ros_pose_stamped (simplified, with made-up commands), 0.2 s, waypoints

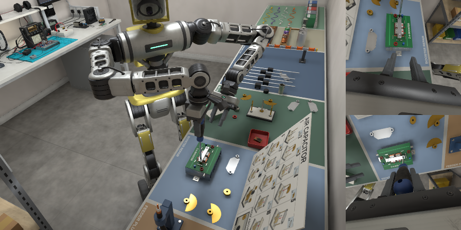R 463 9 213, 0 0 -100, 69 -73 0, 33. L 345 143 112, 36 -61 -71, -86 -52 0, 34. Base. Camera 1045 -276 772, -76 25 -60, 37 93 -7
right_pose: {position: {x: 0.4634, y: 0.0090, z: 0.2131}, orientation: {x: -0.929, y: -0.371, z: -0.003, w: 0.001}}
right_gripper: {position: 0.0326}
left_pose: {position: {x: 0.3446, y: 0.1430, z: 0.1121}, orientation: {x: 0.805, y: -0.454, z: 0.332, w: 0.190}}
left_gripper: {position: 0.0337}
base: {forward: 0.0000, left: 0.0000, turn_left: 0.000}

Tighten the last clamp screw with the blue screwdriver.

right_pose: {position: {x: 0.4636, y: 0.0100, z: 0.2111}, orientation: {x: -0.986, y: -0.170, z: -0.003, w: 0.000}}
right_gripper: {position: 0.0228}
left_pose: {position: {x: 0.3451, y: 0.1431, z: 0.1121}, orientation: {x: 0.805, y: -0.454, z: 0.332, w: 0.190}}
